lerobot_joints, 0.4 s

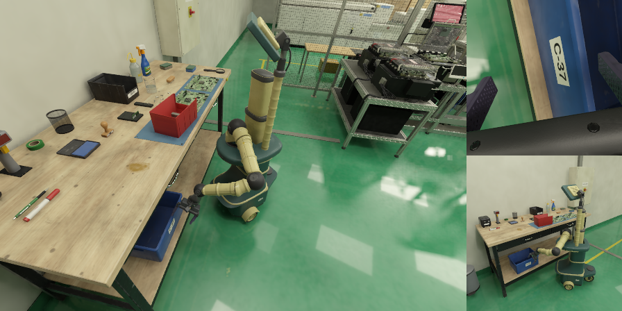R joints -76 100 -65 114 139 48 -110, 547 172 459, 56 -5 -83, 64 -61 47, 110. Torso joints 426. Camera 732 874 1565, -45 -60 -66, -83 56 5
{"j1.pos": -75.7, "j2.pos": 100.1, "j3.pos": -65.0, "j4.pos": 114.0, "j5.pos": 138.8, "j6.pos": 48.0, "j7.pos": -110.1, "grip.pos": 100, "t1.pos": 425.9}

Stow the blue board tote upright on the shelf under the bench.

{"j1.pos": -84.4, "j2.pos": 96.4, "j3.pos": -62.4, "j4.pos": 118.4, "j5.pos": 136.9, "j6.pos": 43.5, "j7.pos": -106.3, "grip.pos": 100, "t1.pos": 425.9}
